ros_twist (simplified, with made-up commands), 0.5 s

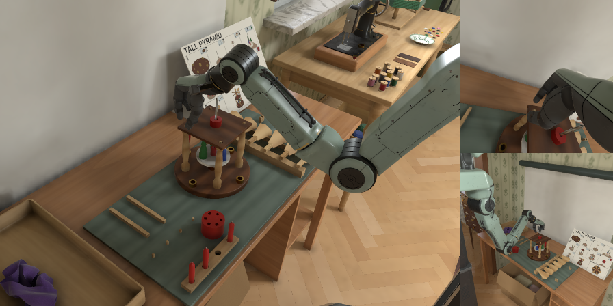R 668 156 220, 13 10 -99, 97 -23 10, 12, tips 20 34 149, 21 78 150, 8 52 89, -14 49 80. Base. Camera 30 777 821, 48 -62 -62, -75 -66 8

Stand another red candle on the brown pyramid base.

twist: {linear: {x: -0.179, y: 0.141, z: -0.044}, angular: {x: -0.43, y: -0.03, z: 0.33}}
gripper: {position: 0.012}
thumb: {thumb_x: 0.000, thumb_y: 0.000, thumb_z: 0.000}
index: {index_x: 0.000, index_y: 0.000, index_z: 0.000}
middle: {middle_x: 0.000, middle_y: 0.000, middle_z: 0.000}
ring: {ring_x: 0.000, ring_y: 0.000, ring_z: 0.000}
cmd_vel: {linear: {x: 0.000, y: 0.000}, angular: {z: 0.000}}
